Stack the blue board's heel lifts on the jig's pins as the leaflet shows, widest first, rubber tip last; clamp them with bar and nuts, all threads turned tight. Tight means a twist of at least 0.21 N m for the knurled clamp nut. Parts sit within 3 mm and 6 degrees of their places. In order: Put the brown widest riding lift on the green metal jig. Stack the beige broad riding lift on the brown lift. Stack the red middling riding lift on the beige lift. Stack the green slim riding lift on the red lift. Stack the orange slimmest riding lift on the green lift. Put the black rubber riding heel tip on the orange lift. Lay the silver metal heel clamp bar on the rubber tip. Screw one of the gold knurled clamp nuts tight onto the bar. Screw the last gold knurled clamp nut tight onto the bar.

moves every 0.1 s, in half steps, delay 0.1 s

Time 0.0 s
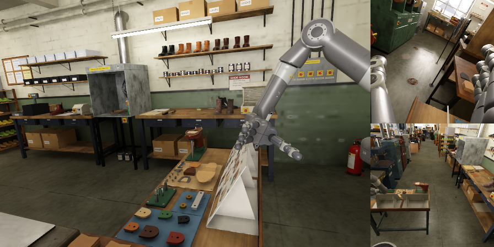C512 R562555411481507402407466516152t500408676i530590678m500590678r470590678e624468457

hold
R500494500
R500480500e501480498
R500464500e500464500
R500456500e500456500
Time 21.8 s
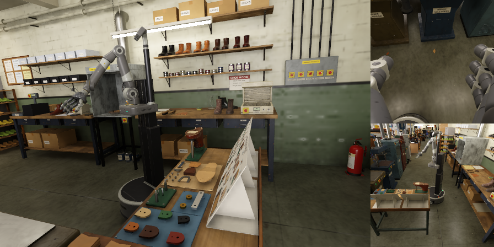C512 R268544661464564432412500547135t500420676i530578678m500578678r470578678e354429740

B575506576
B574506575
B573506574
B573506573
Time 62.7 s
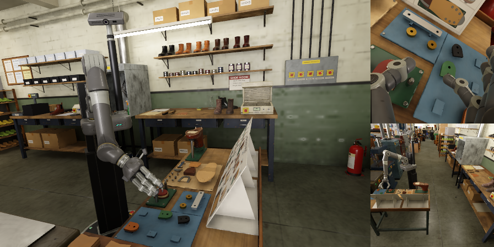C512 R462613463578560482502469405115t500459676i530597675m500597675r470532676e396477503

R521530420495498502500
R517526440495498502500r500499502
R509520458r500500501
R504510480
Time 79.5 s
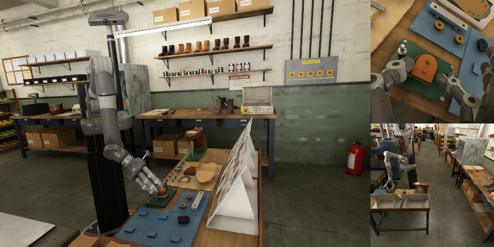C512 R459620483575563482502470405117t500456675i530597675m500597675r470519677e403478506

R520452452496488498500r500500501e472470503
R538472425496482498500r500499500e477498488
R552494409496478498500r500499500e489528474
R555508406496478498500
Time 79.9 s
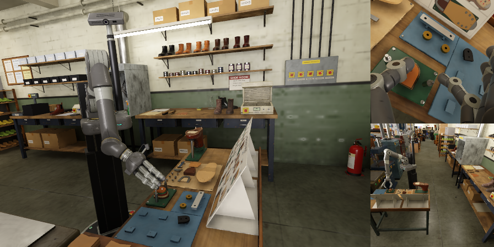C512 R463611474577562486509468406117t500457675i530597675m500597675r470522678e398472507

R557512407496480498500
R556518409496480498500
R554522410494480498500
R551526415494482498500
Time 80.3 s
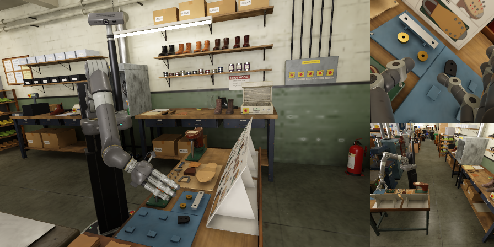C512 R475614454579561498525466409117t500457675i530597675m500597675r470521678e400485500

R547524425497484497500
R538520442497488497500
R524514458496492498500
R514506478
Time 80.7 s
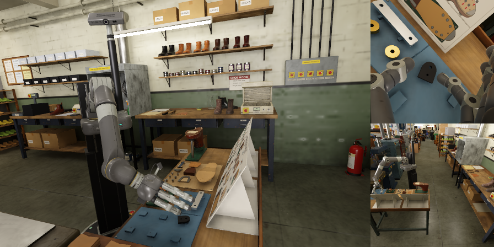C512 R485619438579561507536463414117t500457675i530597675m500597675r470521678e404505495

hold
hold
hold
R501516498
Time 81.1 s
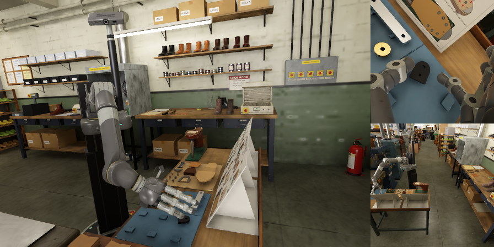C512 R487620435579560508537462415117t500457675i530597675m500597675r470521678e405509494

R501530498500498500500
R500538500
R501536498
R500526496
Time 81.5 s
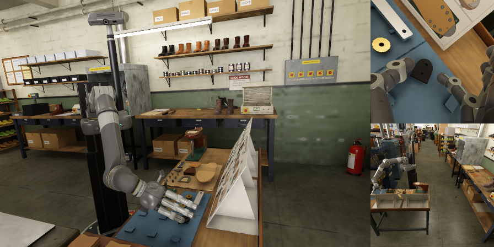C512 R487626435579560509538463415117t500457675i530597675m500597675r470521678e405516493

R501516494
R501506494
hold
Rt500501500
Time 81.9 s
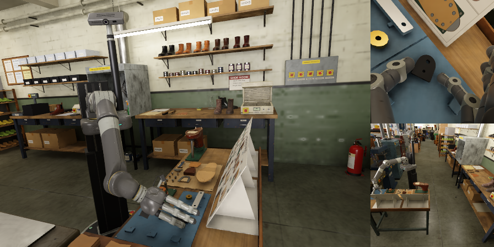C512 R487629434579560509538463415117t500457675i530597675m500597675r470521678e404519493

Rt500503499
Rt500502500r500496501
Rt500500501r500492497
Rt500499500r500492497
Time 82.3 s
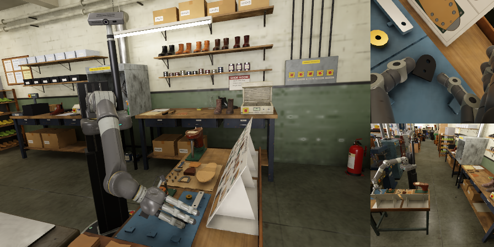C512 R487629434579560509538463415115t500459675i530597675m500597675r470520678e404519493

Rt500498500r500492497
Rr500492497
Rr500492497
Rr500492497
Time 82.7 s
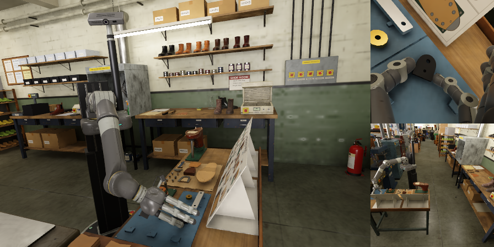C512 R487629433579560508538462415115t500458675i530597675m500597675r470510675e404519493

Rt500498500r500492496
Rt500498500r500492496
hold
hold
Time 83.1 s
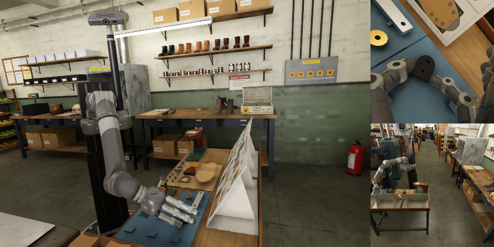C512 R487629433579560508538462415117t500457675i530597675m500597675r470505673e404519493

R498480504t500500501e505478504
R493460510t500501501e505452509
R483450530500506500500t500504501
R472454551500510500500t500506501
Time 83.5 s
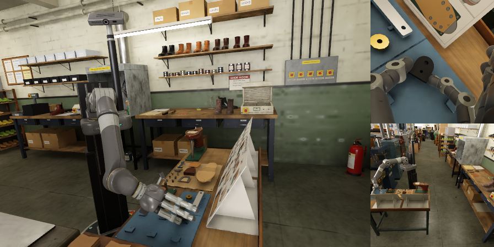C512 R487625434579560508537462415119t500454676i530597675m500597675r470503671e405514494

R463456567500514500500t500508500
R456464577501516503500
R452470586501516503500
R450474592501516503500e482418532
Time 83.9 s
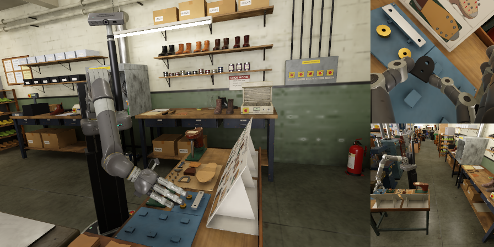C512 R477615450579561498527462411117t500457677i530597675m500597675r470504672e398486499

R449480594501518503500e490428535
R449488595501518503500e495442533
R449498594503518503500
R452508588502518501500
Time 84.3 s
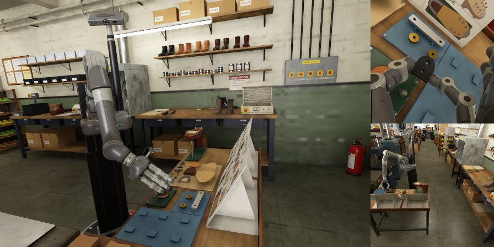C512 R466611471577562486514463408116t500457677i530597675m500597675r470505672e397473506

R462518569502514501500
R479532539
R495532513500502500500
R499518502
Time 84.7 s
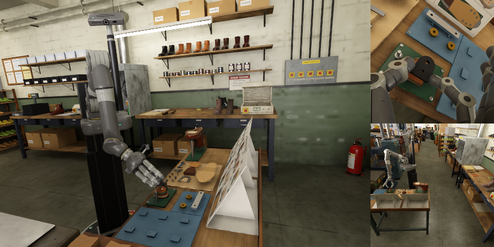C512 R459615483575563480506463407116t500457677i530597675m500597675r470505672e400473507

hold
hold
R501500498503496499500
R501502498504492495500
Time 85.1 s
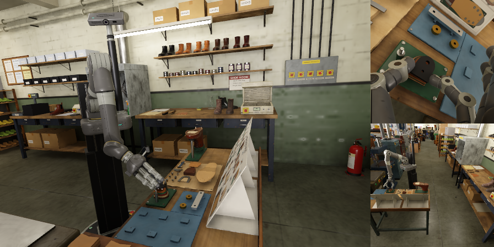C512 R459617483575563480506463407116t500457677i530597675m500597675r470505672e401475506

R499502497505490493500
R496502498504492495500
R498506499502494496500
R500510500
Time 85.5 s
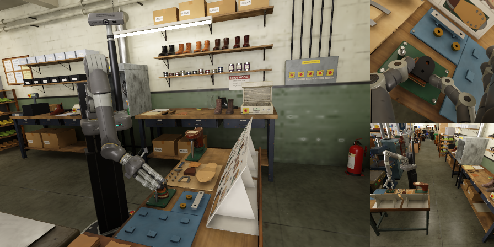C512 R459618483578561487511466407116t500457677i530597675m500597675r470505672e397478503

R500514500
R500512500
R500508500
hold
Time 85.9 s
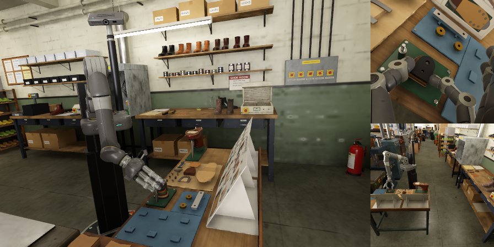C512 R459620483579560487511466407116t500457677i530597675m500597675r470505672e398480502

hold
Rt500497499
Rt500489500r500508504
Rt500487500
